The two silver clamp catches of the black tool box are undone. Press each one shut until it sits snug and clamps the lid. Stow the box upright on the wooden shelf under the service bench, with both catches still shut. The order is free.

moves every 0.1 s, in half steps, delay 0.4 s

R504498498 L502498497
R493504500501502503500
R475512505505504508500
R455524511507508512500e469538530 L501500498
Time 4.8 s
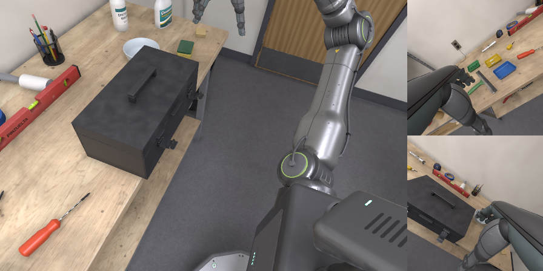C553 R523589424500600500406500534114t518487647i525624648m505625649r485625645l467623622e616585420 L439610202500600500594500466114t518513647i525376648m505376649r485375645l467377622e522555129

R436530513510510518500e457550536
R427534512510512521500e447560542
R422534509511514524500e440566540
R420532505512516525500e432570542
R418530501514516526500e423574541
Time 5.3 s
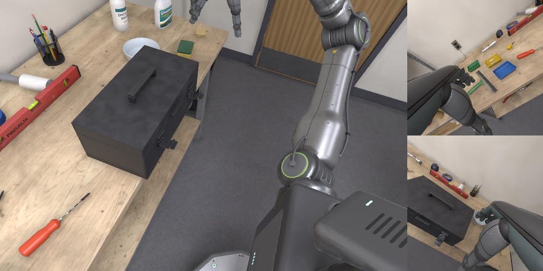C553 R519591425497600502407497536114t518487647i525624648m505625649r485625645l467623622e614587422 L439610202500600500594500466114t518513647i525376648m505376649r485375645l467377622e522555129

R418526494517518528500e415582538
R419524488518518531500
R427518483516518530500
R443512482513516528500
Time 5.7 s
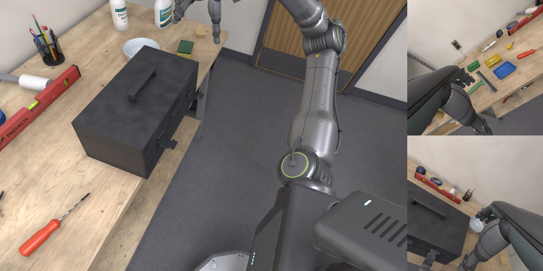C553 R505597428485598508411483543114t518487647i525624648m505625649r485625645l467623622e604598429 L439610202500600500594500466114t518513647i525376648m505376649r485375645l467377622e522555129

R462506485508510520500
R483502489505506510500
R496498495
hold
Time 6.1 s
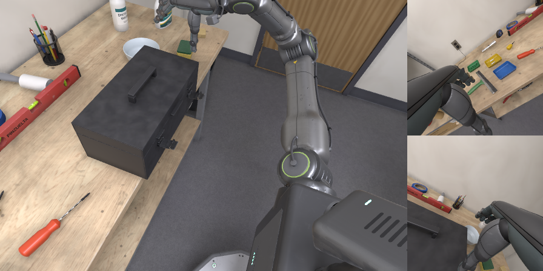C553 R491601427470593520421464549114t518487647i525624648m505625649r485625645l467623622e590612434 L439610202500600500594500466114t518513647i525376648m505376649r485375645l467377622e522555129

hold
hold
hold
R504498498
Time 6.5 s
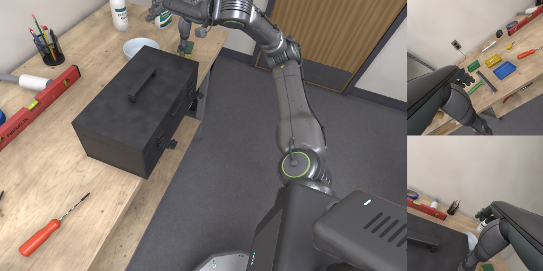C553 R485602426463589526427455552114t518487647i525624648m505625649r485625645l467623622e582618436 L439610202500600500594500466114t518513647i525376648m505376649r485375645l467377622e522555129

R507496497
hold
hold
hold
hold
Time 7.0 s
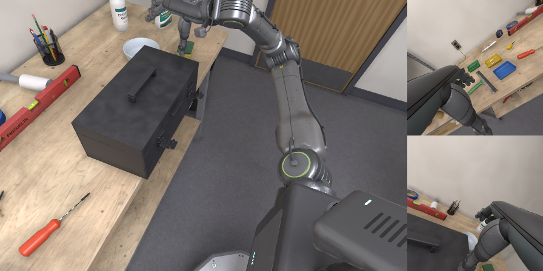C553 R485602426463590525427455552114t518487647i525624648m505625649r485625645l467623622e581618436 L439610202500600500594500466114t518513647i525376648m505376649r485375645l467377622e522555129

hold
L504496498
L504494498
Re507496500 L504490498e499490502
Re512490500 L501486498e499484502
L501482498e497478501
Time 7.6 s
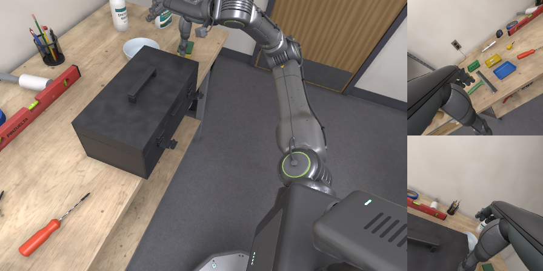C553 R486602425464590526427455552114t518487647i525624648m505625649r485625645l467623622e582617436 L439610202500600500594500466114t518513647i525376648m505376649r485375645l467377622e522555129

L501480498e496474502
Re519482500 L504480498e499476502
R503500499e520480499 L502476497e499474502
Re522476500 L501472498e499470502
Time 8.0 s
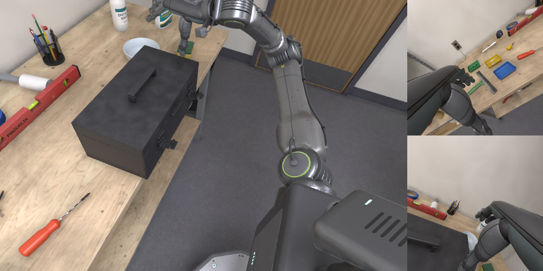C553 R486602426464590525427456552114t518487647i525624648m505625649r485625645l467623622e582617436 L439608202500600500594500466114t518513647i525376648m505376649r485375645l467377622e523555129

Re523474498 L501468498e499466504
Re523470498 L503466499e499464504
Re523468498 L504462498e501462503
Re523466498 L502460497e499458502
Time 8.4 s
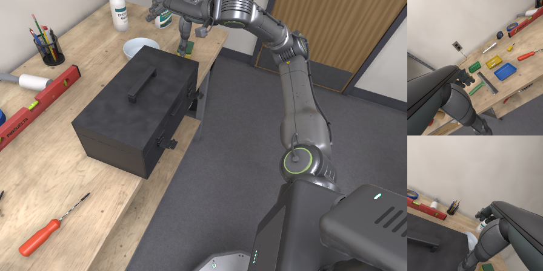C553 R486602426464590526427455552114t518487647i525624648m505625649r485625645l467623622e586613435 L439604202500600500594500466114t518513647i525376648m505376649r485375645l467377622e522551129

Re523464498 L502458497e499456502
Re524462496 L501456498e498454503
Re523460498 L501454498e499450502
Re521460497 L503452499e499448502
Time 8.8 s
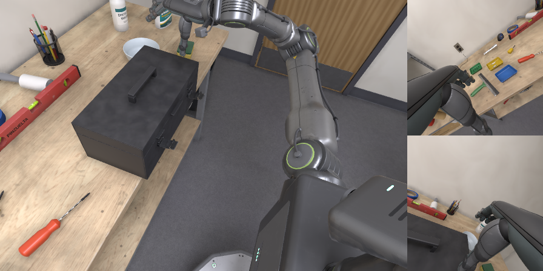C553 R486602426464590526427455552114t518487647i525624648m505625649r485625645l467623622e591607435 L439599202500600500594500466114t518513647i525376648m505376649r485375645l467377622e522545129

Re518462498 L502450497e499446502
R502500497e517464499 L504448498e499446502
Re514466500 L502446497e499444502
Re512470500 L501444498e501442503
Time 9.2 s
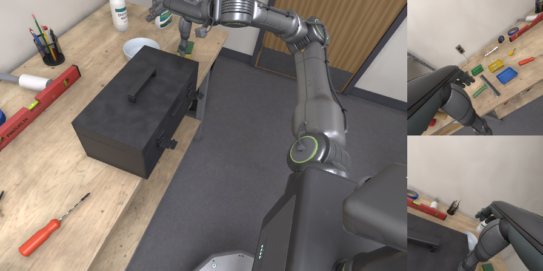C553 R486602426464590526427455552114t518487647i525624648m505625649r485625645l467623622e595600434 L439591202500600500594500466114t518513647i525376648m505376649r485375645l467377622e522538129

Re509476501 L501444498e499442504
R503498499e506480502 L501442498e501442506
Re503486502 L504440498e503442507
Re501490503 L504440498e503442507
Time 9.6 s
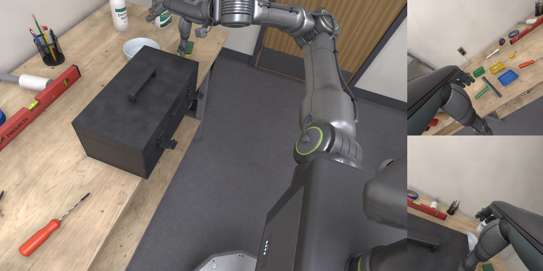C553 R486602425463589526427455552114t518487647i525624648m505625649r485625645l467623622e599593434 L439582202500600500594500466114t518513647i525376648m505376649r485375645l467377622e522529129

Re499496502 L504440498e505440508
Re499498502 L502440497e503440507
Re497502501 L502442497e501442506
Re498504499 L501446498e498444503
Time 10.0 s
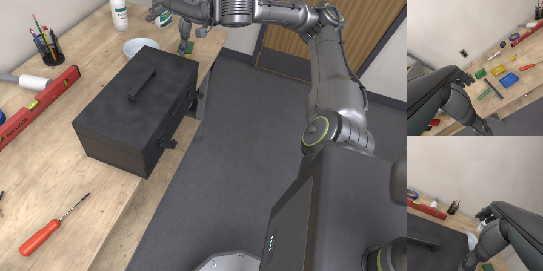C553 R485602426463589526427455552114t518487647i525624648m505625649r485625645l467623622e601588434 L439572202500600500594500466114t518513647i525376648m505376649r485375645l467377622e522520129

Re497508498 L501448498e499444502
Re498510496 L502448497e499444502
Re498514496 L502446497e499444502
Re497514493 L504444498e501444503
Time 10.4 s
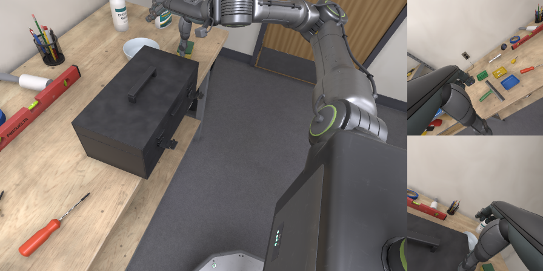C553 R485602426463589526427455552114t518487647i525624648m505625649r485625645l467623622e601586434 L439562202500600500594500466114t518513647i525376648m505376649r485375645l467377622e523510130

Re498516492 L504446498e501444503
Re498516489 L504446498e499444504
Re499518487 L502446497e499444504
Re500518486 L502446497e499444504
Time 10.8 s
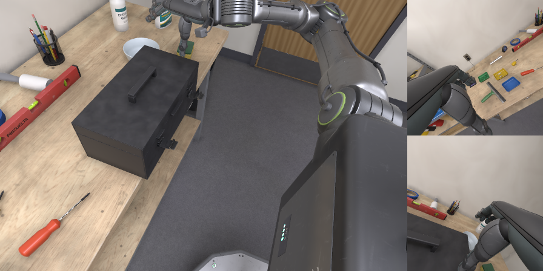C553 R486602426463589526427455552114t518487647i525624648m505625649r485625645l467623622e601587434 L439554202500600500594500466114t518513647i525376648m505376649r485375645l467377622e523501130

Re499518483 L502446497e499444504
Re500516481 L502446497e499444504
Re501516479 L502448497e498444503
Re503516478 L504450498e499446502
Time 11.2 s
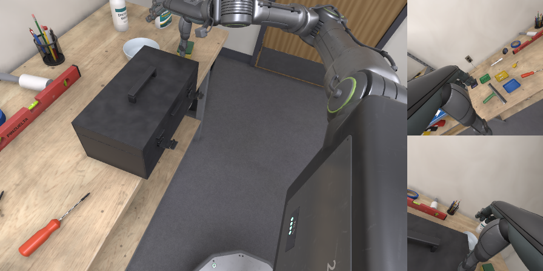C553 R486602426463589526427455552114t518487647i525624648m505625649r485625645l467623622e601589432 L439544202500600500594500466114t518513647i525376648m505376649r485375645l467377622e523492130

Re502516475 L504452498e497448501
Re503514473 L503452499e497448501
Re504514472 L501454498e496448499
R501496498e504512472 L502456497e494452498
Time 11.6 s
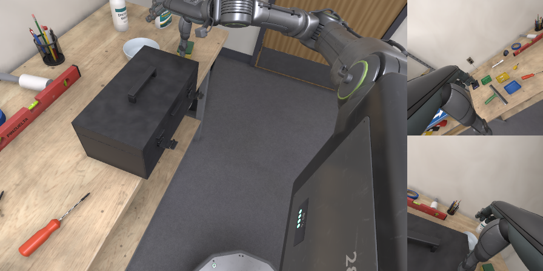C553 R486602426463590525427455552114t518487647i525624648m505625649r485625645l467623622e602591429 L439535202500600500594500466114t518513647i525376648m505376649r485375645l467377622e523483130

Re503510473 L502460497e496456499
Re504508476 L502462497e497460501
Re503506478 L502466497e499464504
Re502504482 L504468498e499466504
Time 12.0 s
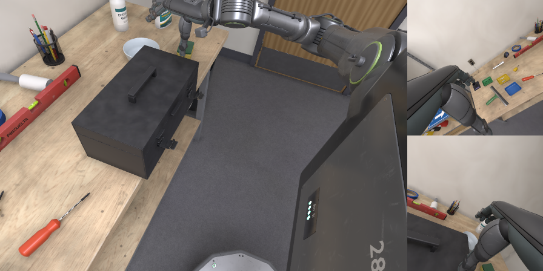C553 R486602426463590525427455552114t518487647i525624648m505625649r485625645l467623622e603592425 L439528202500600500594500466114t518513647i525376648m505376649r485375645l467377622e523474130

Re502504482 L504470498e499470504
Re502504482 L504472498e499472504
L502476497e499474504
L502480497e499478504
